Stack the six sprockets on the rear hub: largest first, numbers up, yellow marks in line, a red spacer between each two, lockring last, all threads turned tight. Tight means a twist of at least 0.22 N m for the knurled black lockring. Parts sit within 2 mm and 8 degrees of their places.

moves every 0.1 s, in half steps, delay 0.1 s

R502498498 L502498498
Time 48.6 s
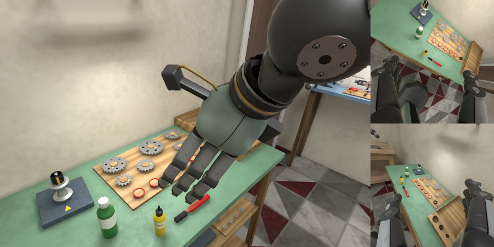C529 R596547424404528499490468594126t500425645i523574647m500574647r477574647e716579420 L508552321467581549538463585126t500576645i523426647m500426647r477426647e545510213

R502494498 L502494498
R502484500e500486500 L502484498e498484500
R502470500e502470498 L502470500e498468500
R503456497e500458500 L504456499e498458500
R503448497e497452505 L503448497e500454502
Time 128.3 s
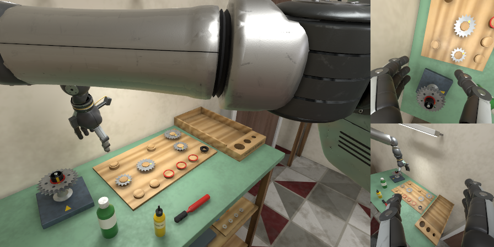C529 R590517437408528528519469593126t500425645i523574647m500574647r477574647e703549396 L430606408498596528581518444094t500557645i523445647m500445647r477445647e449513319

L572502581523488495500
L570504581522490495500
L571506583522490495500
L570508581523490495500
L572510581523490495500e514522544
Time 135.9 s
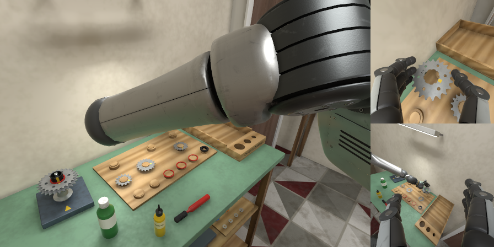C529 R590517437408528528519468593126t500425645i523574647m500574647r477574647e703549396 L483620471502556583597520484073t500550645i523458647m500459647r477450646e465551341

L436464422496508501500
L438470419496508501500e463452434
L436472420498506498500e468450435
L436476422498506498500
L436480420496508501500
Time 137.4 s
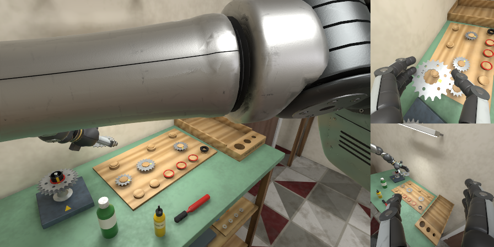C529 R590517437408528528519468593126t500425645i523574647m500574647r477574647e703549396 L430606407517563576592518464073t500550645i523458647m500459647r477450646e450520293

L438506419498506500500
L438508419497506503500
L441514423497506503500
L447518432496506501500
L460524447498506500500
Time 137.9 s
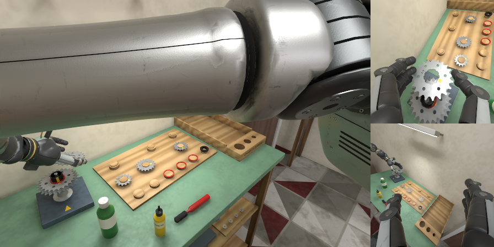C529 R590517437408528528519468593126t500425645i523574647m500574647r477574647e703549396 L413608388520565573589518459073t500550645i523458647m500459647r477450646e450518290

L476522466498504500500
L490516482
L498506492
L503502497500500502500
hold
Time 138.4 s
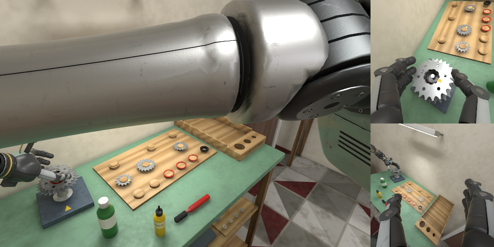C529 R590517437408528528519468593126t500425645i523574647m500574647r477574647e703549396 L405614378523566571588517455073t500550645i523458647m500459647r477450646e450522292

hold
hold
hold
L504496499
L506494501
hold
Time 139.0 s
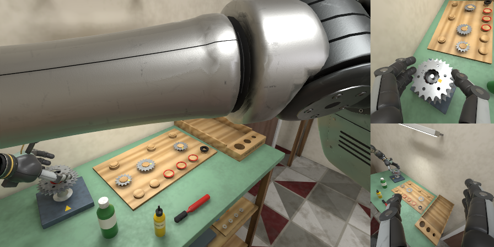C529 R590517437408528528519468593126t500425645i523574647m500574647r477574647e703549396 L405615378523566571588518455073t500550645i523458647m500459647r477450646e450522292

hold
hold
L502504500
L502510500
L502510500
L502506500
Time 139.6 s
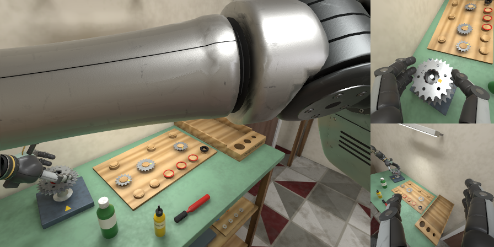C529 R590517437408528528519468593126t500425645i523574647m500574647r477574647e703549396 L405616378523566571588518455073t500550645i523458647m500459647r477450646e450523293

hold
hold
L503498495
L501498494502500500500
L501498494509500496500
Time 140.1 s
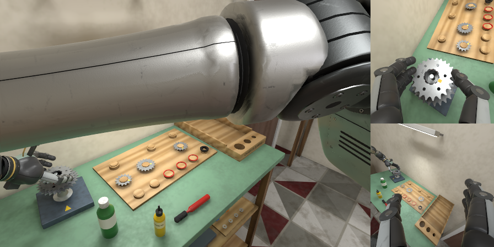C529 R590517437408528528519468593126t500425645i523574647m500574647r477574647e703549396 L405617378523566571588518455073t500550645i523458647m500459647r477450646e450524293

L501500496517500494500
L499502496521500493500
L501502496519500494500
L503500495513500495500
L503500497
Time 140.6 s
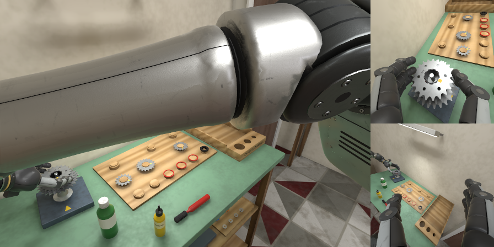C529 R590517437408528528519468593126t500425645i523574647m500574647r477574647e703549396 L405618377526554580589519458074t500550645i523458647m500459647r477451646e451530294

hold
L503496497502500502500
L503496497
hold
hold
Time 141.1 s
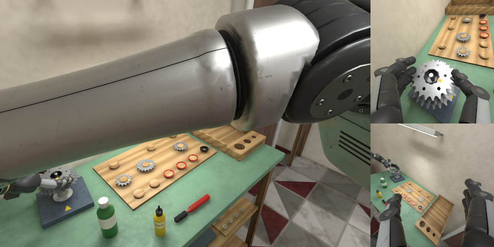C529 R590517437408528528519468593126t500425645i523574647m500574647r477574647e703549396 L405618377527552581589520458074t500550645i523458647m500459647r477451646e452533294

L502502498
L502506498
L502506498
L502506498502498500500
hold
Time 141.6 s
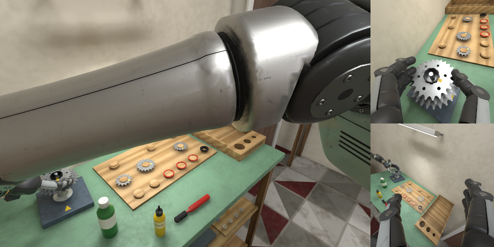C529 R590517437408528528519468593126t500425645i523574647m500574647r477574647e703549396 L405619377526552581589520458074t500550645i523458647m500459647r477451646e452534295

L502498498500500500500
hold
hold
L503498497t500496500r500506500
Lt500499500r500502500
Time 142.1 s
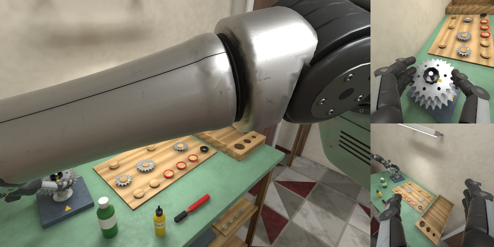C529 R590517437408528528519468593126t500425645i523574647m500574647r477574647e703549396 L405620377526552582589520459074t500550645i523458647m500459647r477451646e452535295

Lt500501500r500499500
Li500499500m500499500
Lt500501500i500498500m500498500r500499500
Lt500501500r500499500
Lt500504500i500496500m500496500r500497500
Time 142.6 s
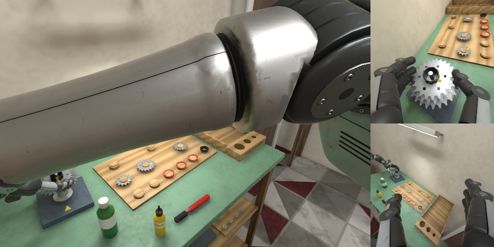C529 R590517437408528528519468593126t500425645i523574647m500574647r477574647e703549396 L405620377526552582589520459075t500551645i523458647m500458647r477449646e452535295

Lt500508500i500491500m500491500r500494500
Lt500508500i500490500m500489500
Lt500505500r500497500
Lt500499500r500501500
hold
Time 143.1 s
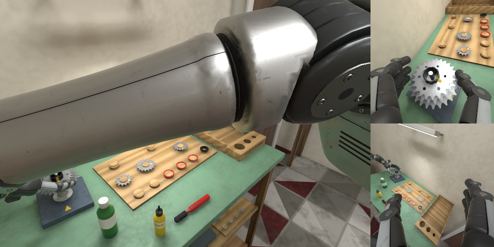C529 R590517437408528528519468593126t500425645i523574647m500574647r477574647e703549396 L405620377526552582589520459093t500557645i523447647m500447647r477445647e452535295

Lr500502500
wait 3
L502476500t500498500i500501500m500501500r500502500
L502454500t500495500i500505500m500504500r500506500
L502448498t500491500i500508500m500508500r500509500
L508454500t500489500i500510500m500511500r500511500
L531458512491502506500t500491500i500511500m500511500r500511500
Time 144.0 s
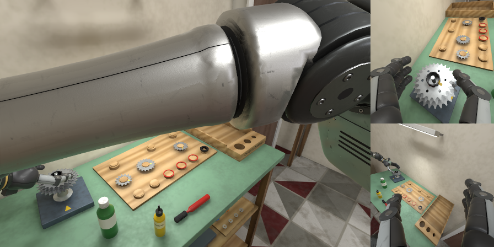C529 R590517437408528528519468593126t500425645i523574647m500574647r477574647e703549396 L405614377526552582589520459088t500553645i523449647m500448647r477449646e451529292

L560460524482504512500t500493500i500512500m500511500r500511500
L586468531477508517500t500495500i500505500m500505500r500505500
L599482532475508518500t500494500i500505500m500505500r500505500
L602490536473508516500t500496500m500504500
L600496538475510516500t500496500
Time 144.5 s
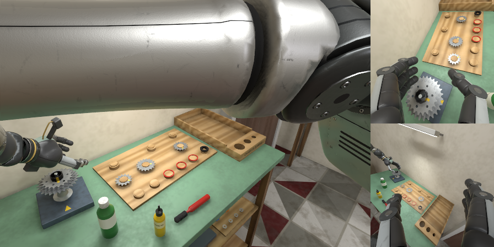C529 R590517437408528529519468593126t500425645i523574647m500574647r477574647e703550396 L421605384523566572585523452063t500542645i523463647m500462647r477463646e451510286

L601500540475510516500t500499500i500501500m500501500r500501500
L601504540474510514500t500495499i500503499m500502499r500503499
L600508538474510514500t500499500i500501500m500501500r500501500
L600512536474510514500t500498500i500501500m500501500
L598518536472510514500t500499500i500499500e493576565
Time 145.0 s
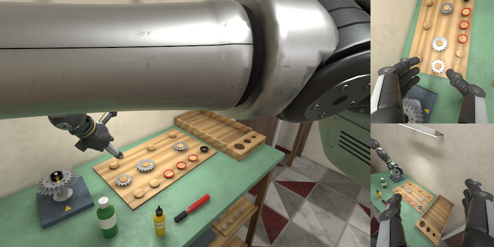C529 R590517437408528528519468593126t500425645i523574647m500574647r477574647e703549396 L448606394517584552577522440054t500538645i523466646m500466646r477466646e450513289

L598522538472510512500e498582586
L597526541474510512500m500499500e506582605
L596536537472510512500t500499500e517580617
L589546534472512512500e527570625
L585554533472512512500e533550628
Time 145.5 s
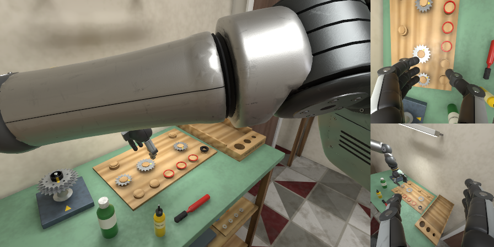C529 R590517437408528529519468593126t500425645i523574647m500574647r477574647e703549396 L473614404510595529568515428054t500537645i523465646m500466647r477466646e451533312

L571564526474510512500e539530625
L556570521474510512500e541510616
L535566511477510509500e538504594
L515548505483506506500e530500565
L506530499e519498541
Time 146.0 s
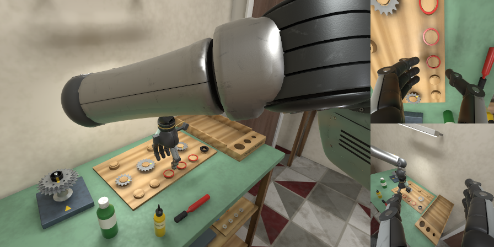C529 R590517437408528529519469593126t500425645i523574647m500574647r477574647e703549396 L490631410502600505559503419054t500537645i523465646m500465647r477466646e461541342

L502512498498502500500e506492517
hold
L500498498500500500500
hold
hold
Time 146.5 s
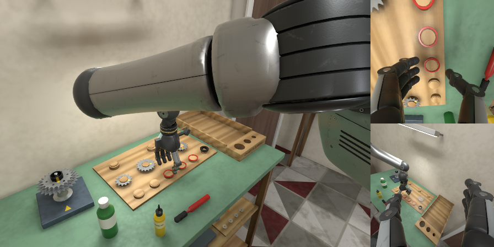C529 R590517437408528529519468593126t500425645i523574647m500574647r477574647e703549396 L491635410501600500558500418054t500537645i523465646m500465647r477466646e463539347

hold
hold
L499500496
L497500495
hold
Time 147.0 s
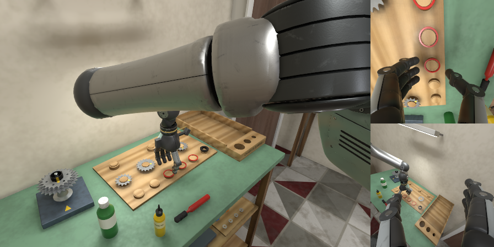C529 R590517437408528528519468593126t500425645i523574647m500574647r477574647e703549396 L491636410501600500558500418054t500537645i523465646m500465647r477466646e463540347

hold
hold
L502526498500500502500
L499548496
L499544496
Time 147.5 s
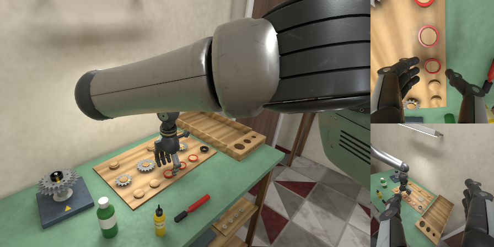C529 R590517437408528528519468593126t500425645i523574647m500574647r477574647e703549396 L490640410500600500558500418054t500537645i523465646m500465647r477466646e463540347

L500522498
L501510496
hold
L500500498
hold
hold
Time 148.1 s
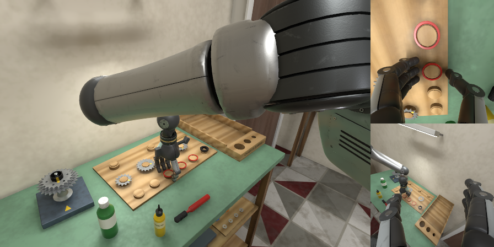C529 R590517437408528528519468593126t500425645i523574647m500574647r477574647e703549396 L490645410500600500558500418054t500537645i523465646m500465647r477466646e465544347

hold
Lt500497500i500503500m500504500r500503500
Lt500493500i500505500m500505500r500505500
Lt500495500m500505500
Lt500495500i500505500m500505500r500505500
Lt500495500i500505500m500505500r500505500
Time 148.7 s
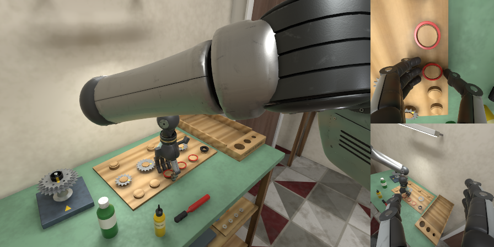C529 R590517437408528528519468593126t500425645i523574647m500574647r477574647e703549396 L490645410500600500558500418045t500532645i523469647m500470647r477470647e465544347

Lt500495500i500505500m500505500r500505500
Lt500498500i500501500m500501500r500501500
Lt500496499i500501500m500502499r500501500
hold
Lt500495499i500502500m500505499r500502500
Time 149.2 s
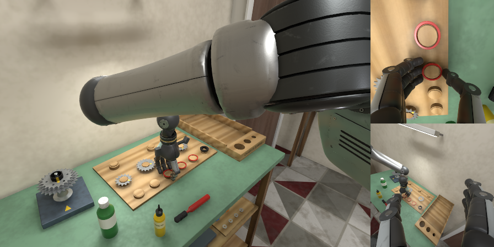C529 R590517437408528528519468593126t500425645i523574647m500574647r477574647e703549396 L490645410500600500558500418040t500529645i523473646m500472647r477474646e465544347

hold
hold
hold
L502494498m500506499
L502488498i500501500
L500482498
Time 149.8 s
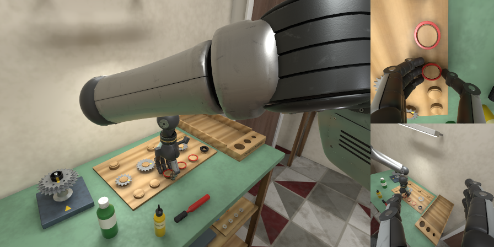C529 R590517437408528528519468593126t500425645i523574647m500574647r477574647e703549396 L490645410500600500558500418038t500528645i523475646m500472647r477476646e465544347

L500478498
L502478498
L502480500
L500486500
L500492498
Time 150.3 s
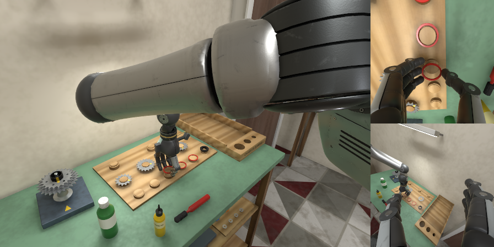C529 R590517437408528528519468593126t500425645i523574647m500574647r477574647e703549396 L490639410500600500558500418038t500528645i523476646m500472647r477476646e463542346

L500496498
hold
hold
hold
L497470495498500502500e495478507
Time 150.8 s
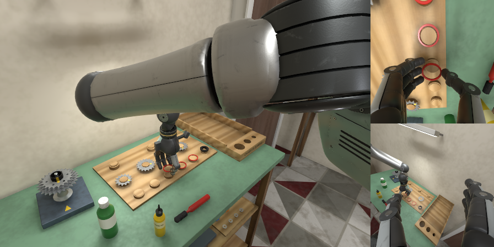C529 R590517437408528528519468593126t500425645i523574647m500574647r477574647e703549396 L490639410500600500558500418038t500528645i523476646m500472647r477476646e463541346

L488440492e488452509
L471420488499500504500e480430500
L450416478497500505500e475420489
L431420472497500505500e475420479
L419434466497500503500e477426468
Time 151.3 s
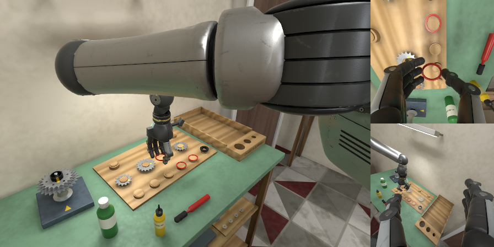C529 R590517437408528528519468593126t500425645i523574647m500574647r477574647e703549396 L482621407496600499558501418038t500528645i523476646m500472647r477476646e459527345

L410446462497500503500e478432466
L404458461497500503500e482446463
L399464460497500505500e487464460
L401472460497500505500e488480462
L401482458497500505500e491490465
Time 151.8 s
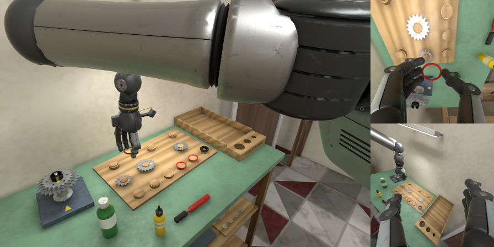C529 R590517437408528528519468593126t500425645i523574647m500574647r477574647e703549395 L456609397493600496558501418038t500528645i523476646m500472647r477476646e453511333

L397484459497500505500
L399490458497500505500
L399496458497500505500
L399504458497500507500
L401510460497500507500
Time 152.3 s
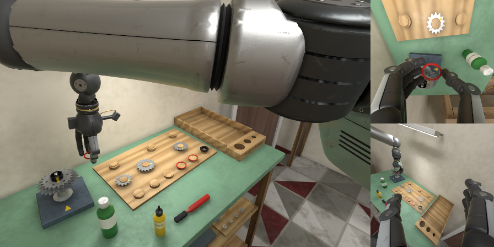C529 R590517437408528528519468593126t500425645i523574647m500574647r477574647e703549396 L428607386490599494558501418038t500528645i523476646m500472647r477476646e450510324

L406518461497500505500
L415526465497500505500
L437532475497500507500
L466530485
L486520493
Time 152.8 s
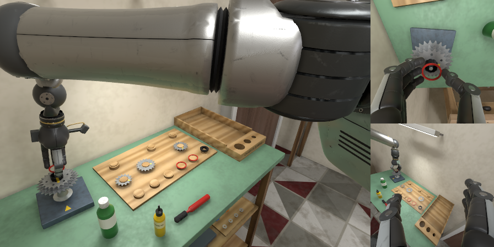C529 R590517437408528529519468593126t500425645i523574647m500574647r477574647e703549396 L405614378486599491558501418038t500528645i523476646m500472647r477476646e451514326

L499508496
hold
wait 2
L502498500
hold
L504504499
